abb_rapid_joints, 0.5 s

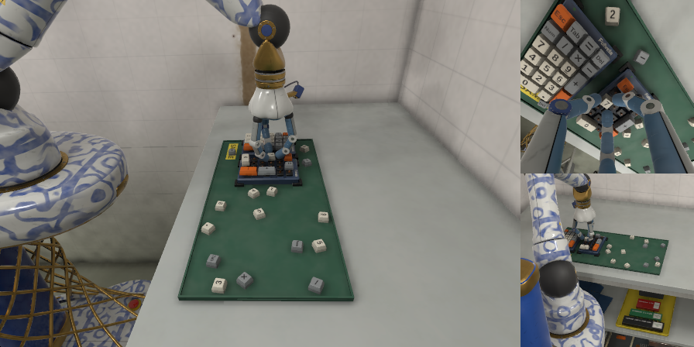R joints -34 42 -32 93 25 53 66, 552 97 47, 0 -1 -100, 29 -96 1, 21, tips 0 -19 146, 15 8 146, -16 10 147. Torso joints 498. Base. Camera 554 -497 372, -4 84 -54, 100 3 -3
MoveAbsJ [-34.0,41.7,-32.0,93.3,25.4,52.6,65.7], vmax, fine, tool0;
g_MoveTo 20.5;
Set_thumb [0.0,-18.6,146.3];
Set_index [15.3,8.3,145.9];
Set_middle [-16.1,9.5,146.7];
Set_torso [497.8];
Set_base [0.0,0.0,0.0];

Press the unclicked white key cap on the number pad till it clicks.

MoveAbsJ [-34.2,40.9,-32.4,93.0,24.9,53.7,66.1], vmax, fine, tool0;
g_MoveTo 22.4;
Set_thumb [0.0,-19.1,146.2];
Set_index [16.6,9.6,146.1];
Set_middle [-16.8,9.8,146.3];
